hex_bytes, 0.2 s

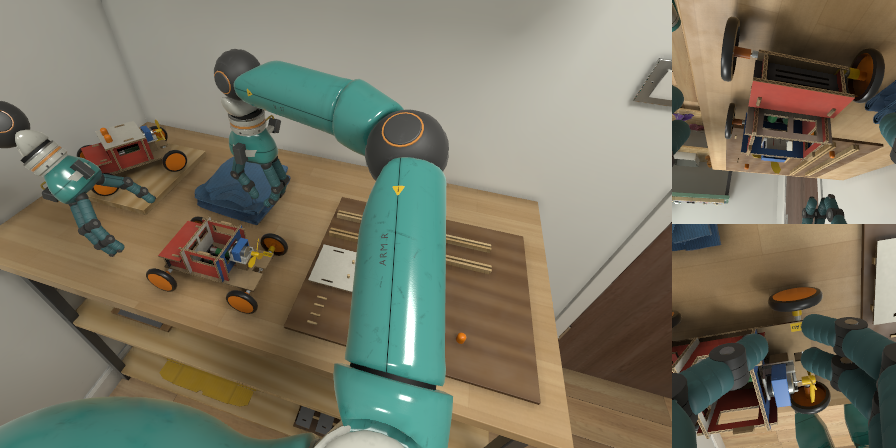R -134 455 535, 3 100 -1, 92 -3 -39, 20, tips 0 -19 144, 12 19 146, -12 18 146. L -379 482 482, 57 82 -5, 9 0 100, 120, tips 0 69 145, 12 -68 146, -12 -68 146. Base. Camera 621, 2 71 71, 100 -3 0

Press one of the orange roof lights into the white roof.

9B5A1B81C81E7FB87AD378007DB80F80081D80E80082480D8008008008008008000DA800800800800800800800800800800800800
